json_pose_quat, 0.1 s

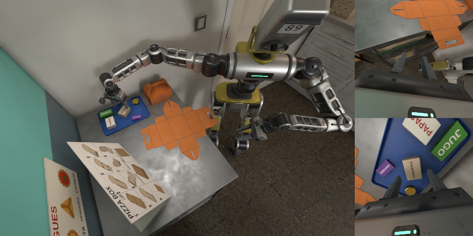R 151 -740 930, 0 0 -100, -17 -98 0, 68. L 292 -40 926, 2 -72 -69, -100 -2 0, 40. Base. Camera 723 -297 1696, -55 -9 -83, -11 99 -4
{"right": {"position": [0.151, -0.740, 0.930], "rotation": [0.002, -0.996, 0.088, 0.003], "gripper": 0.068}, "left": {"position": [0.292, -0.040, 0.926], "rotation": [0.274, 0.658, -0.643, 0.281], "gripper": 0.040}, "base": [0.000, 0.000, 0.000]}

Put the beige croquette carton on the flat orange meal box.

{"right": {"position": [0.154, -0.738, 0.905], "rotation": [0.002, -0.993, 0.114, 0.002]}, "left": {"position": [0.293, -0.040, 0.926], "rotation": [0.273, 0.658, -0.643, 0.281]}}
